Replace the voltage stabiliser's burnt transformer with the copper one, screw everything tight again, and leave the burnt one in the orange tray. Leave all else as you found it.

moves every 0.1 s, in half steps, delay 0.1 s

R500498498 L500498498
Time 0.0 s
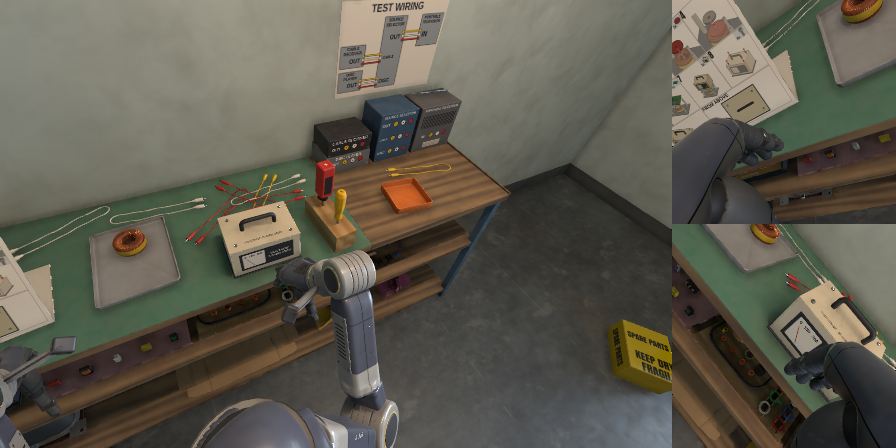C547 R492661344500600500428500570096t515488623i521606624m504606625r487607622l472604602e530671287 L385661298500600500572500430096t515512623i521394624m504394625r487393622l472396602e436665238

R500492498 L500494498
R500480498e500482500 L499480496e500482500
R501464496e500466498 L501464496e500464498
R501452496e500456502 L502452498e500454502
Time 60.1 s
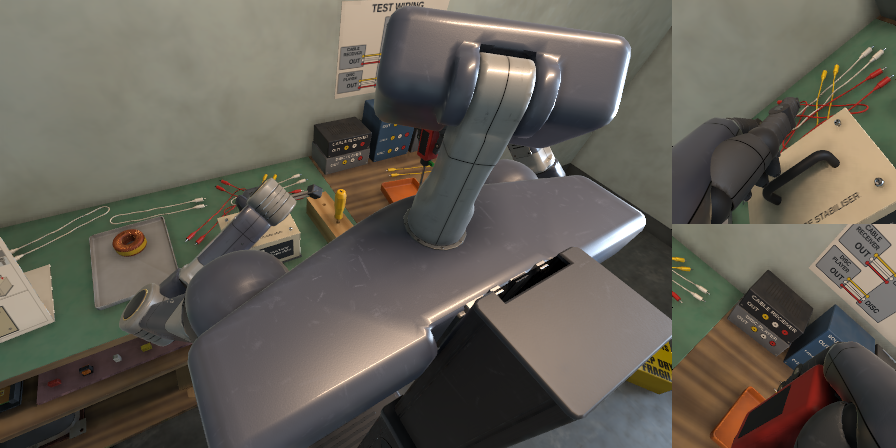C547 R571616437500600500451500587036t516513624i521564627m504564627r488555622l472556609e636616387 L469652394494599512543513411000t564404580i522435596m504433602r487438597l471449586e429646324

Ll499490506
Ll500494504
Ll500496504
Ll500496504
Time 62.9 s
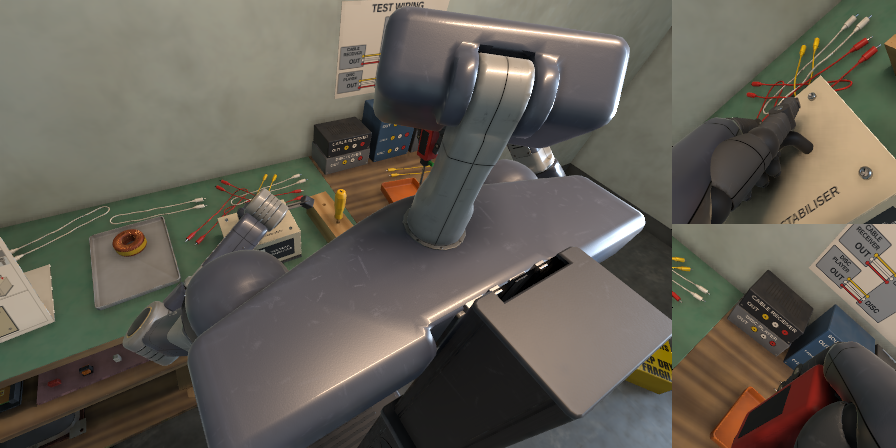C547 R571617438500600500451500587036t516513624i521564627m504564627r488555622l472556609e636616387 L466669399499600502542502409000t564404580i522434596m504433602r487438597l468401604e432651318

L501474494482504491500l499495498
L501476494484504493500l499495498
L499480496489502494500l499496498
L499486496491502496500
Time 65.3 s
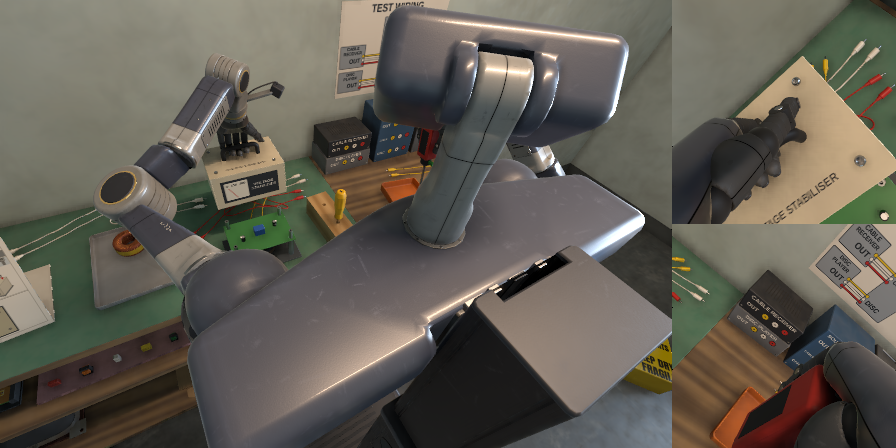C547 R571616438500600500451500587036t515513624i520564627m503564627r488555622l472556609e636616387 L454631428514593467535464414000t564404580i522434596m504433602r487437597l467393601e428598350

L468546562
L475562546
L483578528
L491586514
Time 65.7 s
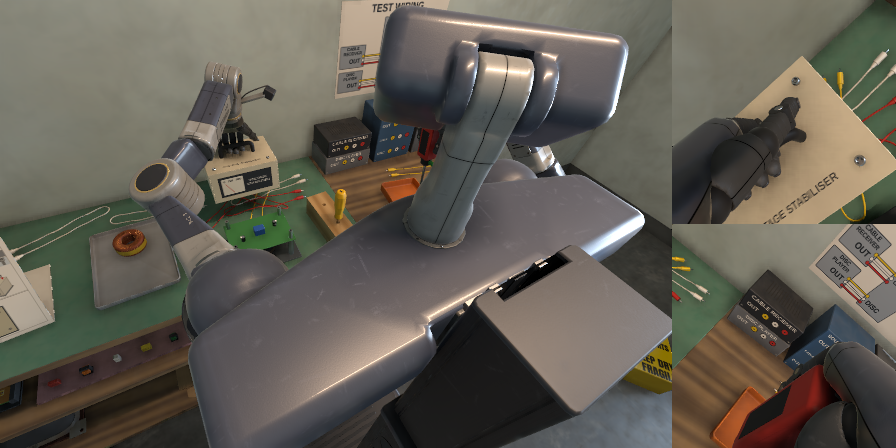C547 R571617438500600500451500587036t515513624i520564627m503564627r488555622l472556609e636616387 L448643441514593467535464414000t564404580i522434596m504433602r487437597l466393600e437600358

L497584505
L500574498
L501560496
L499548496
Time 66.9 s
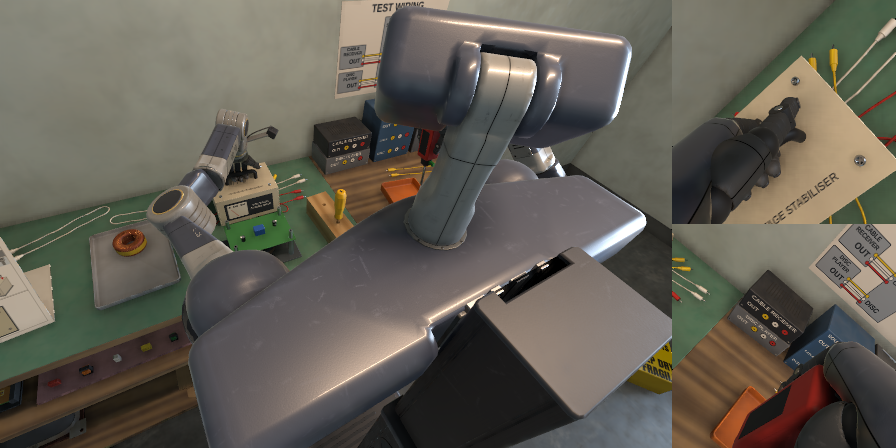C547 R572616437500600500451500587036t515513624i520564627m503564627r488555622l472556609e636616387 L447669443513594469536466413000t564404580i522435596m504433601r487437596l467393600e439615358

hold
Ll500497497
Ll499494496
hold
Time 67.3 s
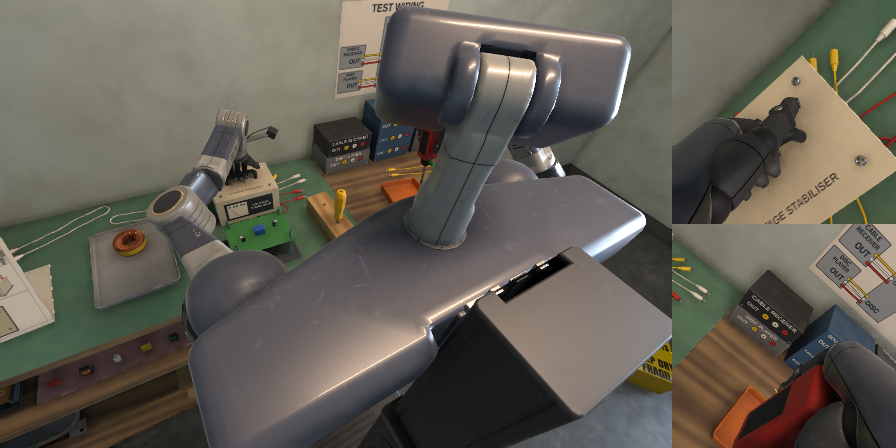C547 R571616437500600500451500587036t515513624i520564627m503564627r488555622l472556609e636616387 L447669443512594469536467413000t564404580i522435596m504433601r487437596l467393600e439615358

Ll498495496
hold
Ll499501500
hold
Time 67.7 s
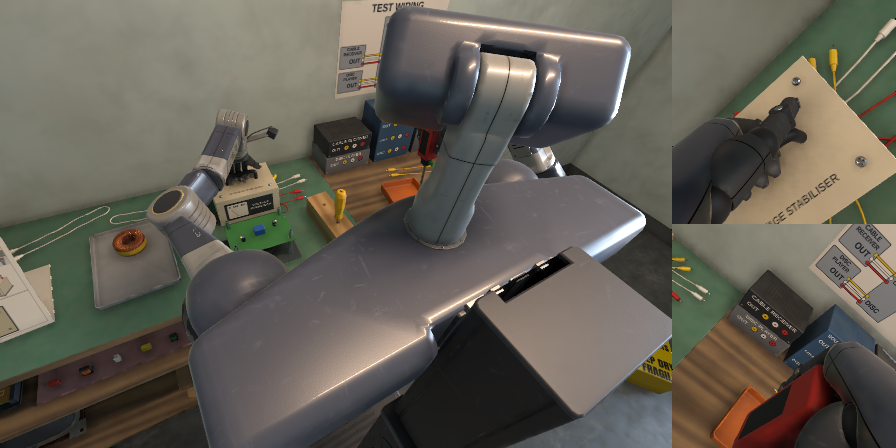C547 R571616437500600500451500587036t515513624i520564627m503564627r488555622l472556609e636616387 L447669443513594469536466413000t564404580i522435596m505434601r487437596l466390598e439615358

Ll500499499
L499504494500498500500l500497498
Rm502486493 L499506496507498503500e488500490
L497508496518498507500
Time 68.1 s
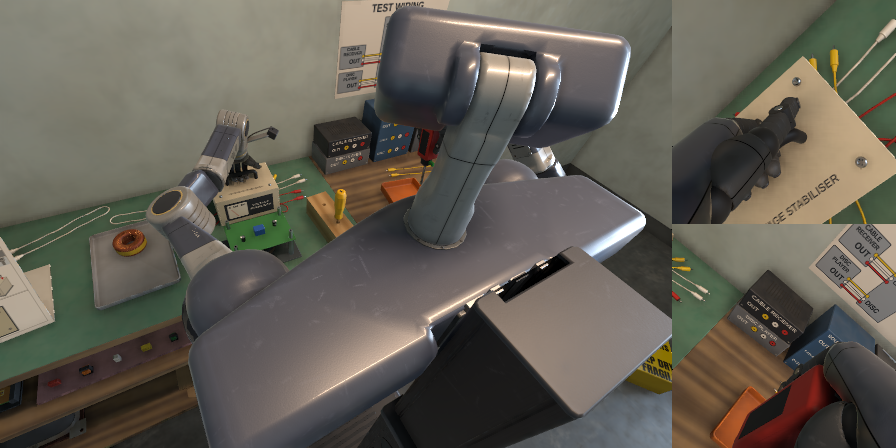C547 R572616437500600500451500587036t515513624i520564627m503564627r488555622l472556609e636616387 L447669443511595471537469412000t564404580i522435596m505434601r487437596l466389597e437615356

L496510499525496511500l499500500
L498510500529494513500
L500510500531496512500
L500510500531496512500
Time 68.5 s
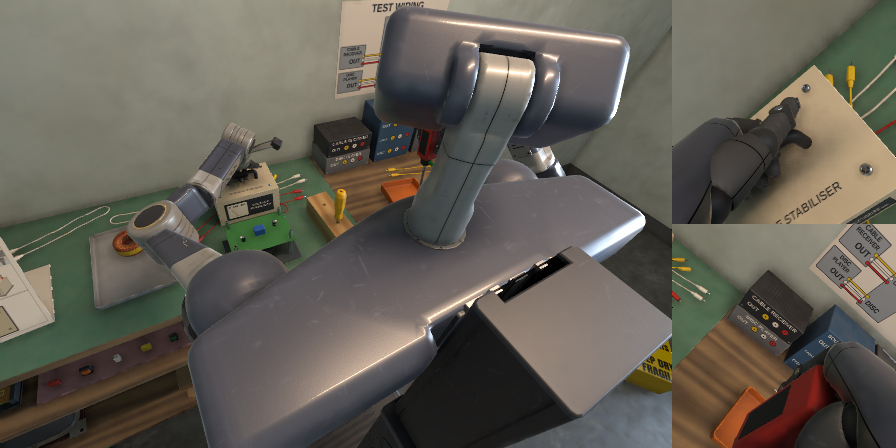C547 R571616437500600500451500587036t515513624i520564627m504564626r488555622l472556609e636616387 L446671445504599490541489409000t564404580i522435596m504433601r487437596l465389597e432618351

L500510500529496513500
L498508500525498511500
L492504512516498507500
L487502525507498503500
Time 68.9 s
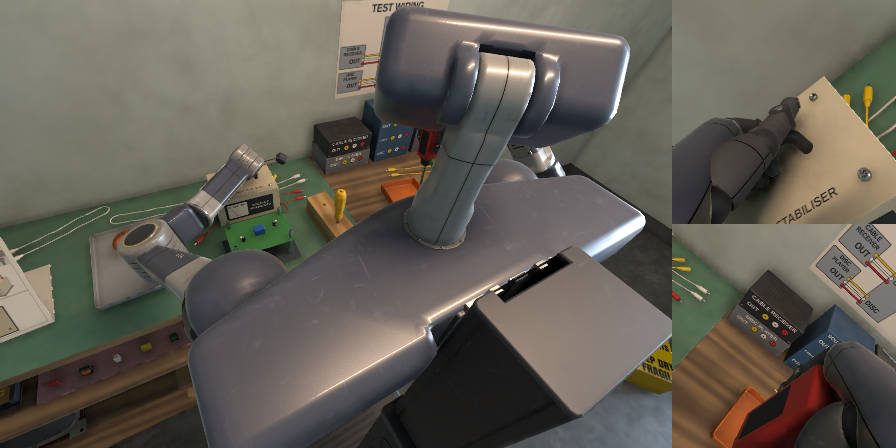C547 R571616437500600500451500587036t515513624i520564627m504564626r488555622l472556609e636616387 L446673446495599510543511410000t564404580i522435596m504433601r487437596l465389597e428624344

L486492531
L486478529502500500500
L489450516e501468516
L495428503e492458510
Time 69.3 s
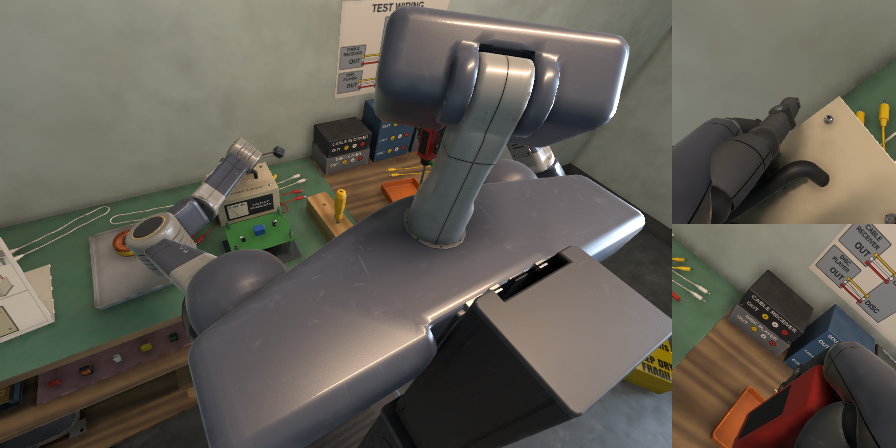C547 R571617438500600499451500587036t515513624i520564627m504564626r488555622l472556609e636616387 L443668454495599512543513411000t564404580i522435596m504433602r487437596l465389597e431621348

L497428496
L499442496
L500466498
hold
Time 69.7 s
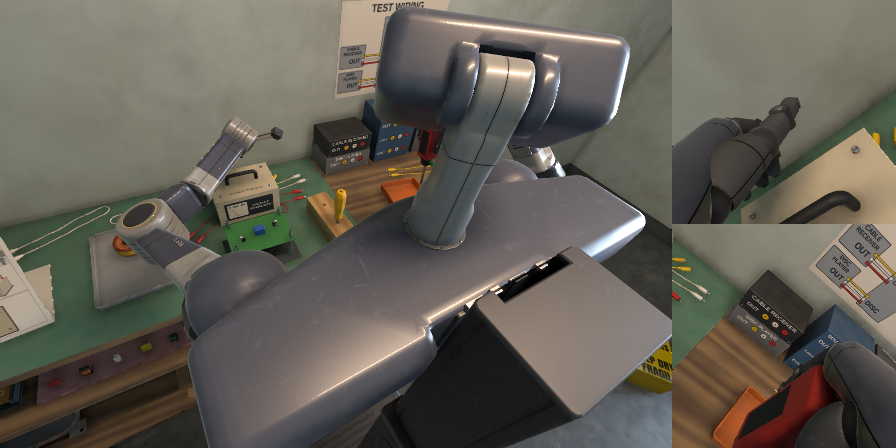C547 R571616437500600500451500587036t515513624i520564627m504564626r488555622l472556609e636616387 L442656454494599512543513411000t564404580i522435596m504433602r487437596l465389597e429616349

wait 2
L499498496i500500501
Lt506507505i500498508m500499502
Lt512533521i500488522m501494508r501505497l500504502
Lt498564538i501471527m501479519r501514489l503533509
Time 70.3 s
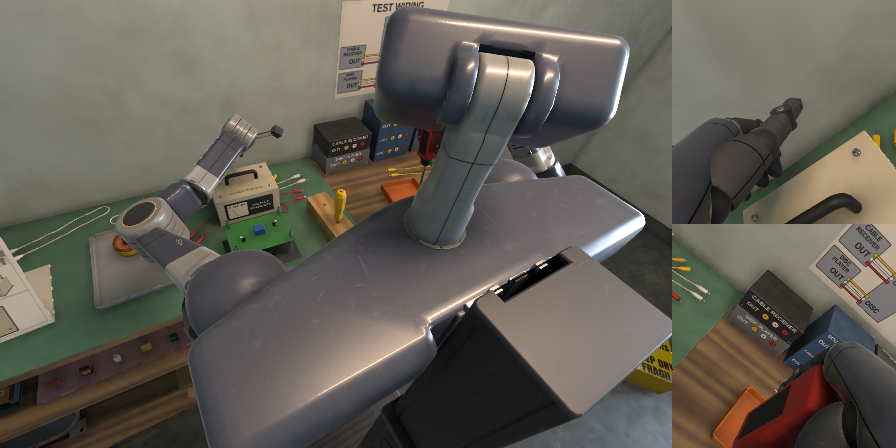C547 R571616437500600500451500587036t515513624i520564627m504564626r488555622l472556609e636616387 L442656454495599512543513411000t571414588i522431607m505431605r488438595l465390598e429615349

Lt463585538i501468518m501467520r502518480l511565493
Lt446571524i501475505m501469513r502516475l513563464
Rt503536491 Lt453544506r502508485l505536456
Lt476523497i501495499r501502493
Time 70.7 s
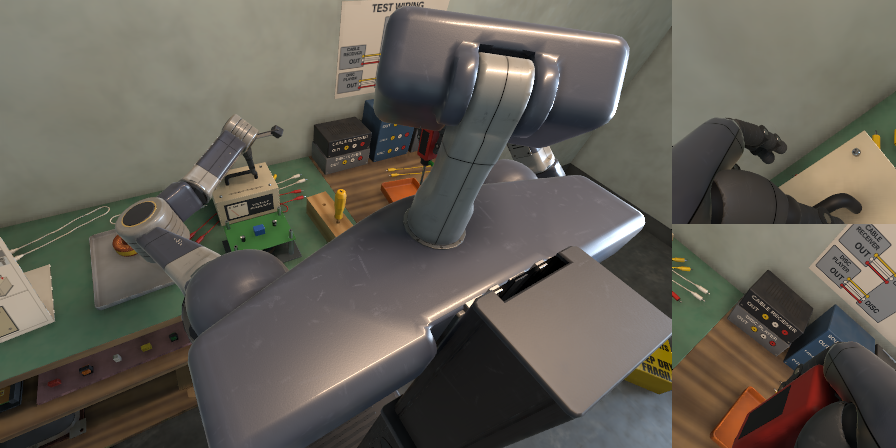C547 R571616437500600500451500587036t515513624i520564627m504564626r488555622l472556609e636616387 L442656454495599512543513411091t525501626i523395625m506395625r490458570l476463571e429615349

Lt490511497r500501496l503499490
L501498494t496498500i500502501m500503500l501499496
L510498467498500498500t498489501i500511501m500512500l501499498
L520498437496500499500t499488501i500511501
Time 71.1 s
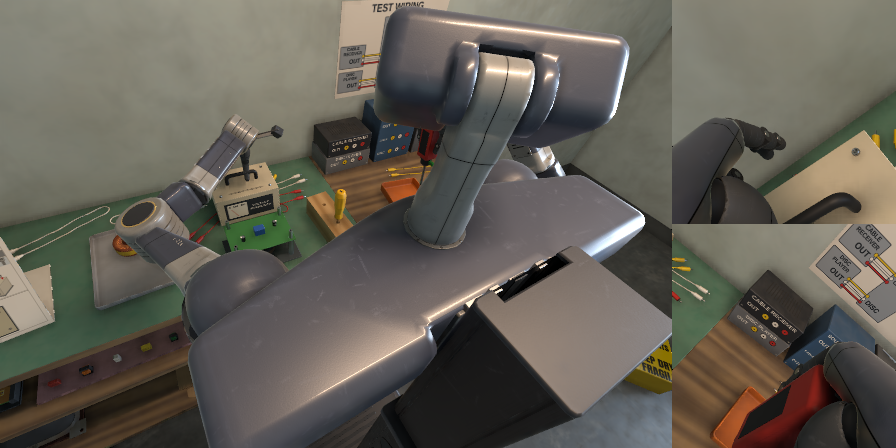C547 R571617438500600500451500587036t515513624i520564627m504564626r488555622l472556609e636616387 L443656451495599511543512411092t516505625i524399626m506399626r490459566l478461560e428616348

L527496413496500499500t499489500i500512500m500511500e467510456
L530496398493500497500t500491500i500511500m500512500e466508452
L534496393493500495500t500490500i500511500m500512500e467510447
L536496393493500495500t500489500i500511500m500512500e474512452
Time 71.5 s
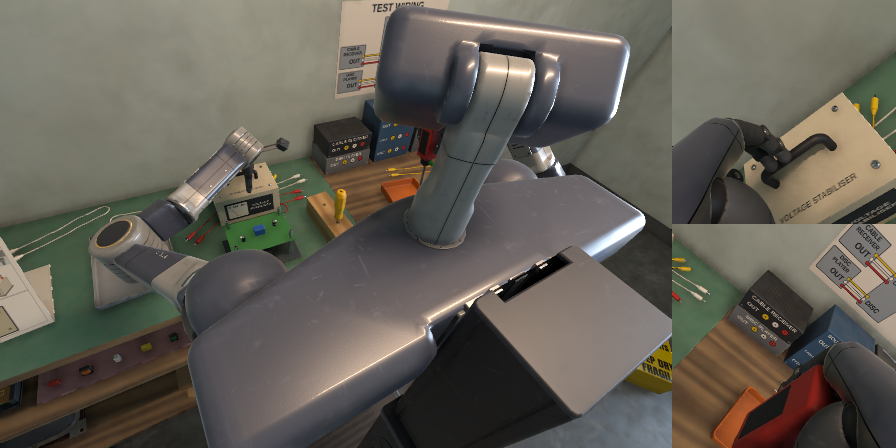C547 R571616437500600500451500587036t515513624i520564627m504564626r488555622l472556609e636616387 L450655431496600508543509410062t515492625i524415626m506415626r490459566l479461560e420618337

L536496395491500496500i500503500m500503499r500500499l500500499e477508456
L534498395491500498500t500501500i500502500m500502500r500501500l501500500e479506457
L533498400493500497500t500498500i500503500m500502500l501500500e484508460
L530496406493500497500t501486498i499509499m500509499r500500499l500500499e489508467
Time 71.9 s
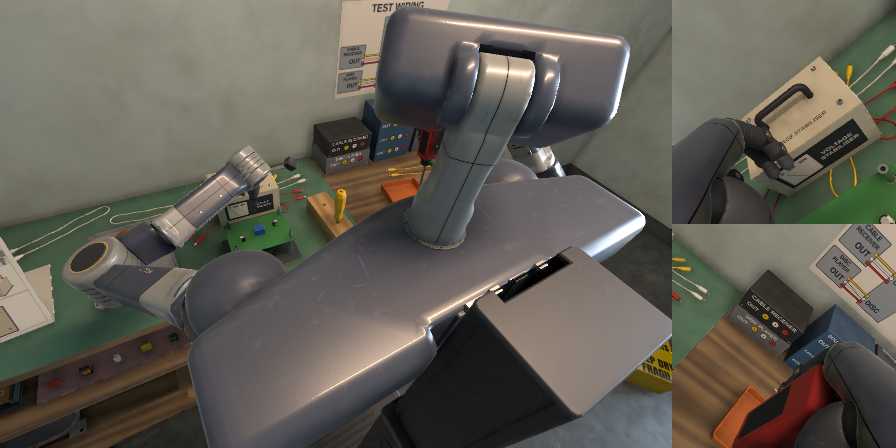C547 R571616437500600499451500587036t515513624i520564627m504564626r488555622l472556609e636616387 L457654411498600504543504410052t515487625i524419626m506419625r490460566l479461559e417620329

L525496423493500497500t500499500i500502500m500502500r500499500l500500501e493506477
L517498443493500497500t500502500l500500501e494504483
L508500468r500500501l500500501
L504500489
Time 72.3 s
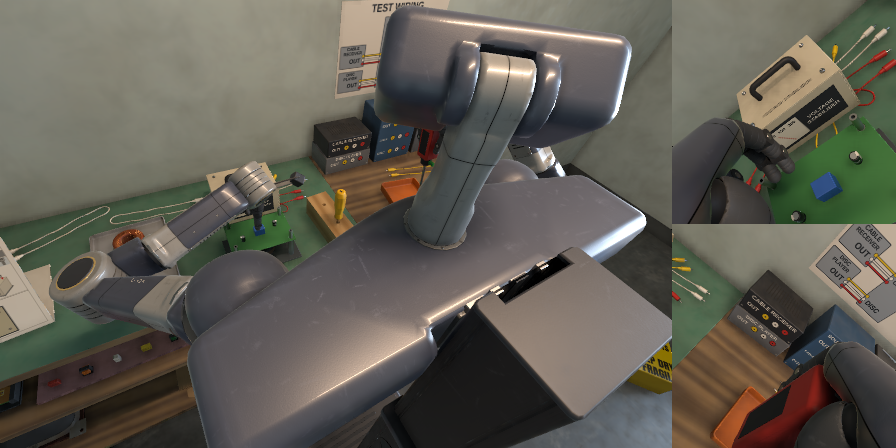C547 R571616437500600500451500587036t515513624i520564627m504564626r488555622l472556609e636616387 L462654396500600500543500410046t515483625i524423626m506423625r490459566l479461560e414621323

hold
L500498498
L498500500
L498518519
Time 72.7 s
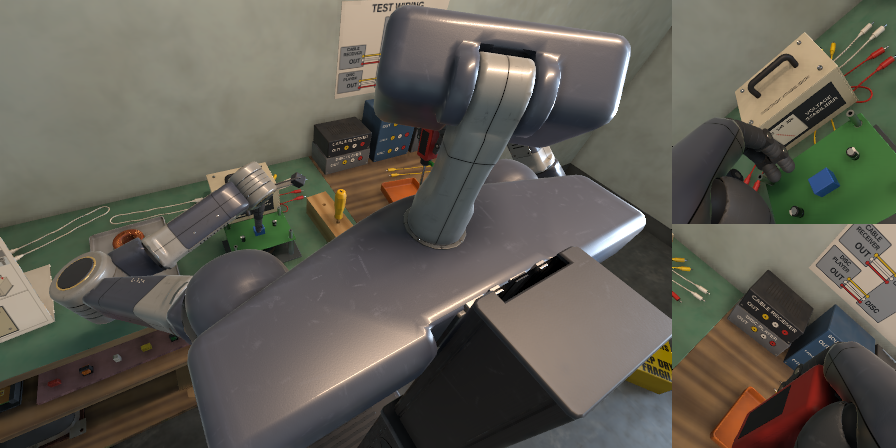C547 R571616437500600500451500587036t515513624i520564627m504564626r488555622l472556609e636616387 L462654396500600500544500410047t515484625i524422626m506422625r490460566l478461560e415621323

L496540540500502500500
L496552540
L497556527e509522504
L500554512502500500500e507522496
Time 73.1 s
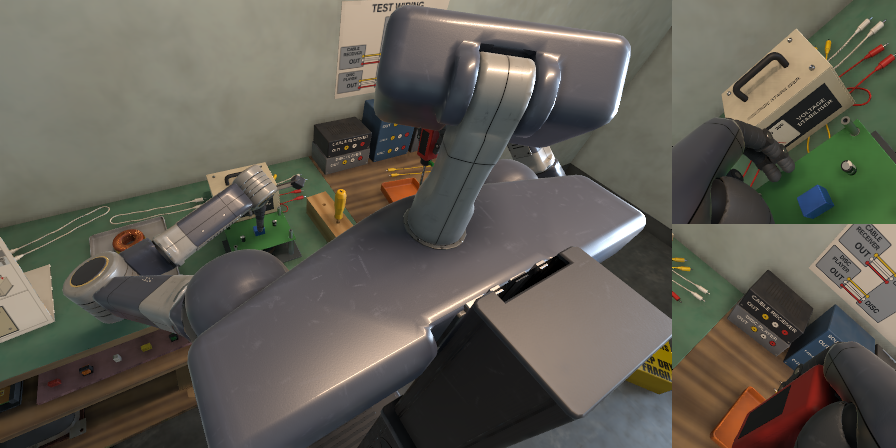C547 R571617438500600500451500587036t515513624i520564627m504564626r488555622l472556609e636616387 L461665404500600499543499410047t515484625i524422626m506422625r490460566l478461560e417625325

L500548500e506522491
L499528496
hold
L500500498
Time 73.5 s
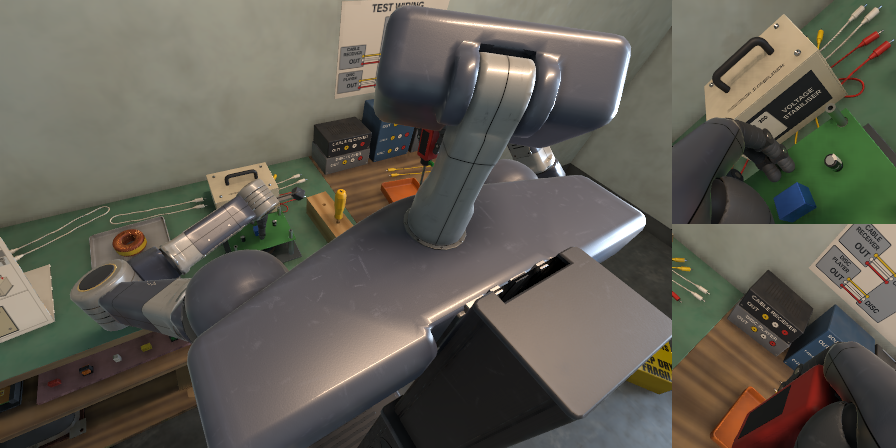C547 R571616437500600500451500587036t515513624i520564627m504564626r488555622l472556609e636616387 L461671405500600500543500410047t515484625i524422626m506422625r490460566l478461560e418628324

hold
Lt500495500i500504500m500503500
Lt500494500i500506500m500505500
Lt500494500m500505500
Lt500495500i500506500m500505500
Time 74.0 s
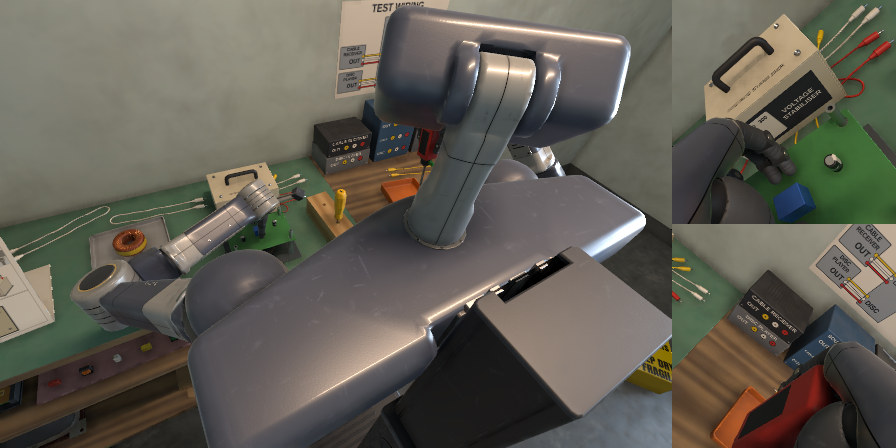C547 R571616437500600500451500587036t515513624i520564627m504564626r488555622l472556609e636616387 L461672405500600500543500410039t515480625i524427626m506426625r490460566l478461560e418629324

Lt500495500i500506500m500505500
Lt500495500i500506500m500505500
Lt500495500i500506500m500505500
Lt500495500i500506500m500505500
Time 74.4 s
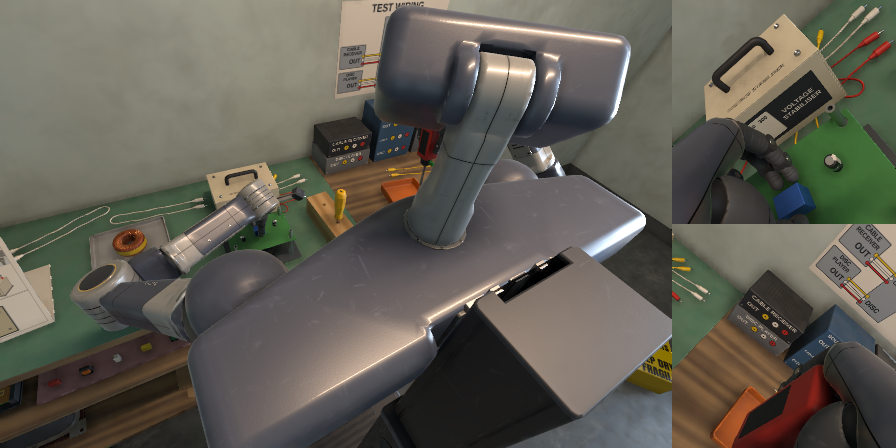C547 R571616437500600500451500587036t515513624i520564627m504564626r488555622l472556609e636616387 L461672405500600500543500410025t515473625i524435626m506433625r490460566l478461560e418629324

Lt500495500i500506500m500505500
Lt500497500i500506500m500505500
Lt500500499i500502500m500505500
Li500501499m500505500
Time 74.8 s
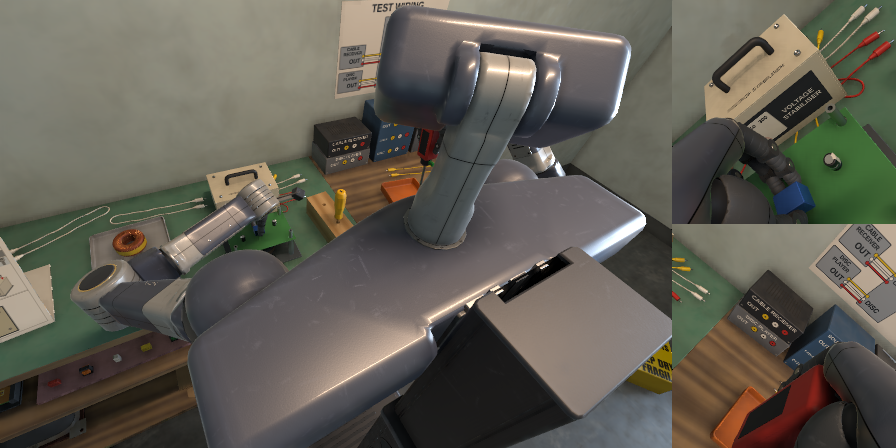C547 R571616437500600500451500587036t515513624i520564627m504564626r488555622l472556609e636616387 L461671405500600500543500410018t515471625i524439626m506438625r490460566l478461560e418629324

Lt500497499i500503499m500501500
Lt501488497i499507498m500502498r500500499l500500499
Lt501480495i498510497m500505497r500500497l501500497
Lt502475492i498512496m500509495
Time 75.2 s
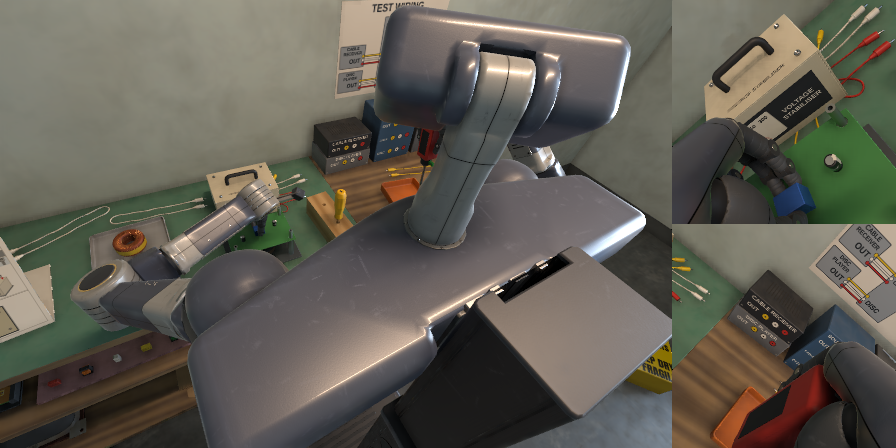C547 R571616437500600500451500587036t515513624i520564627m504564626r488555622l472556609e636616387 L461672405500600500543500410016t515471624i524440626m506440625r490460566l478461559e418629324

Lr500500497l501499497
Li498513496r500500497l501500497
Lt502478492m499509496r500500497l500500498
Lr500500497l500500498
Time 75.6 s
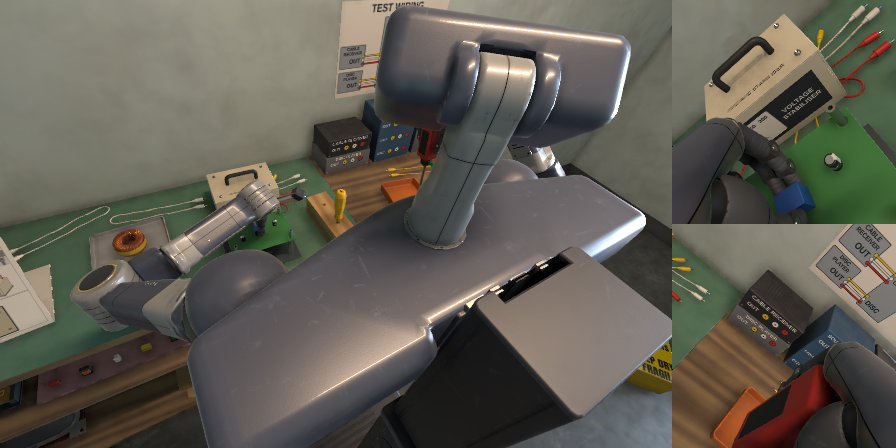C547 R571616437500600500451500587036t515513624i520564627m504564626r488555622l472556609e636616387 L461672405500600500543500410015t515470624i525441626m507440625r490460561l479461555e418629324

hold
L500496498i497513495r500499497l500499498
L500478498
L500458498
L499446496r500499498l500499498
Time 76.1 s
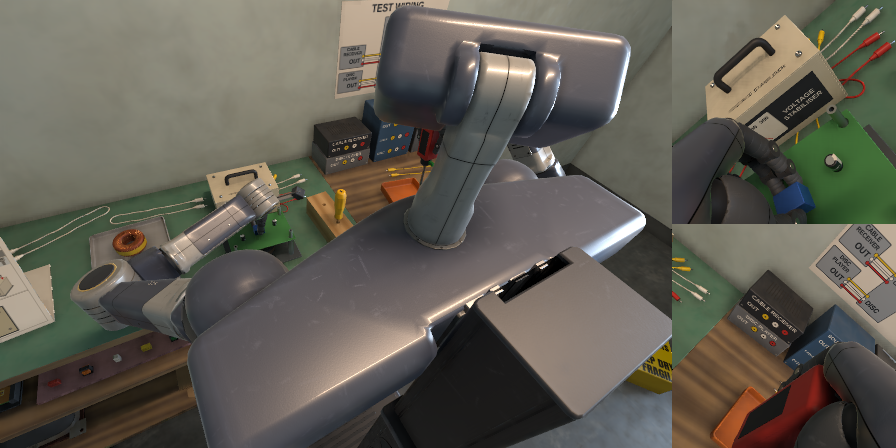C547 R571616437500600500451500587036t515513624i520564627m504564626r488555622l472556609e636616387 L461669405500600500543500410015t515470624i524441626m506440625r490459558l479460553e417627325

L497442496e492470512
L478440490e485466495
L454442483r499498499e478472470
L427462474500498500500e474486442
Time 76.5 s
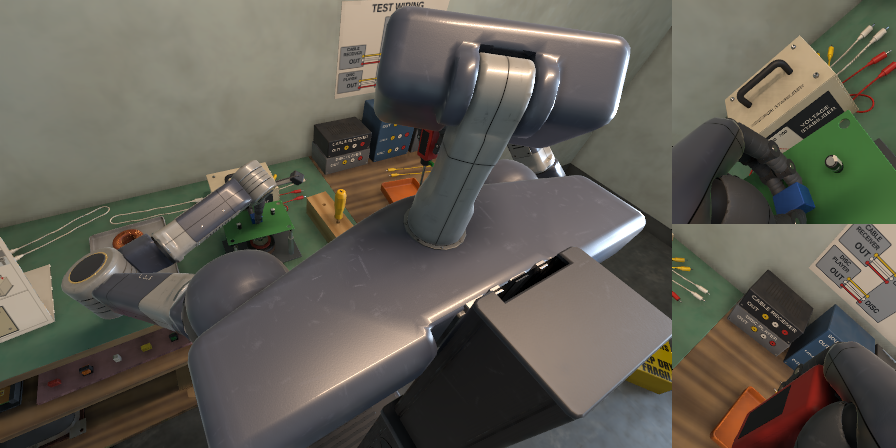C547 R572617438500600500451500587036t515513624i520564627m504564626r488555622l472556609e636616387 L460658404500600500543500410015t515470624i524441626m506440625r490458556l478459551e416622325

L408486468e476498421
L399498463500498500500e483506414
L399498463e489506415
Rt503536491m501487494r499500500 L401498465502498500500e494504422
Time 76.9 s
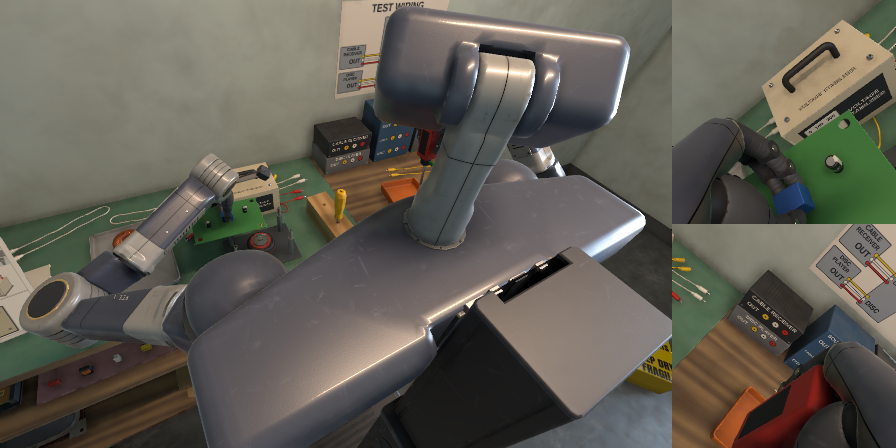C547 R571616437500600500451500587036t515513624i520564627m504564626r488555622l472556609e636616387 L441653398500600500544500410015t515470624i524441626m506440625r490457556l478459551e411621310

L401500465e500504429
L399500465500496500500e501500436
L399498465e503498446
L399498463e505498452
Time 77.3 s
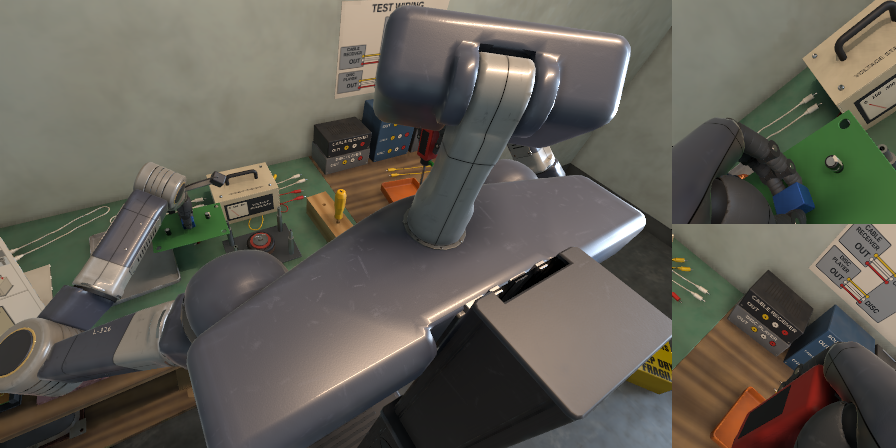C547 R571616437500600500451500587036t515513624i520564627m504564626r487555622l472556609e636616387 L419653391500600500546500411015t515470624i524441626m506440625r490457556l478459551e410621293

L399498463500498500500t504478492e504498460
L399500465e504498469
L403506466500498502500e505502476
L419532472e509516484
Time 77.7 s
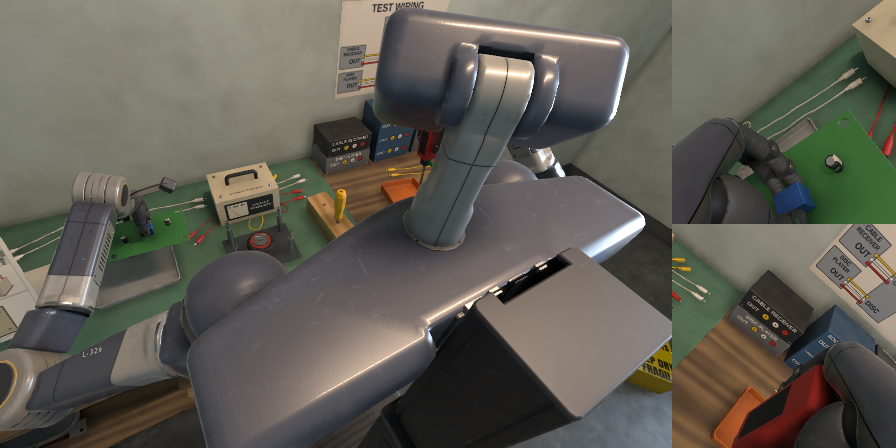C547 R571616437500600500451500587036t516513624i520564627m504564626r487555622l472556609e636616387 L396653384501600500547500411015t515470624i524441626m506440625r490457556l478459551e411621284

L440564477502498500500e514532489
L467584486e517540493
L489586494e518540498
L502574498
